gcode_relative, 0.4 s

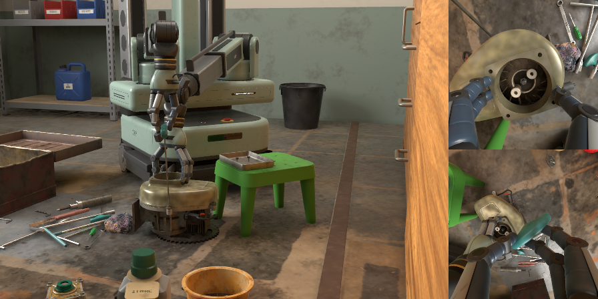R 621 -363 340, 4 -5 -100, 44 -89 6, 23, tips 0 -18 146, 12 35 149, -12 8 147. L 527 -314 166, 11 -15 -98, -87 -49 -3, 88, tips 0 53 145, 12 -54 146, -12 -51 145. Camera 1989 -900 585, -87 45 -21, 46 89 0

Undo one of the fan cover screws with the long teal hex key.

T1 G91 G1 X-1.8 Y-1.4 Z-0.3 A0.0 B0.0 C0.0 S0.0
T1 M100 (index) 0.0 -6.7 -7.1
T2 G91 G1 X0.6 Y0.5 Z0.0 A-0.1 B-0.1 C0.4 S72.6
